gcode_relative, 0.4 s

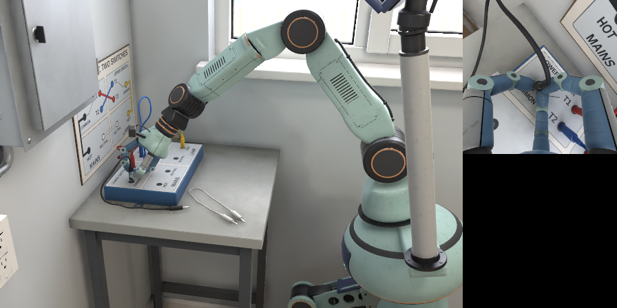R 624 70 861, 57 29 -77, 39 -92 -5, 7, tips 0 -17 131, 10 4 129, -4 6 131. Base. Camera 167 1156 1465, 15 -89 -43, -99 -17 1

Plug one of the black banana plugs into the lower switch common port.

G91 G1 X0.5 Y0.7 Z-2.2 A0.0 B0.0 C0.0 S0.0
M100 (thumb) 0.0 -4.0 3.1
M100 (index) 1.5 2.6 1.8
M100 (middle) -1.4 3.1 2.3
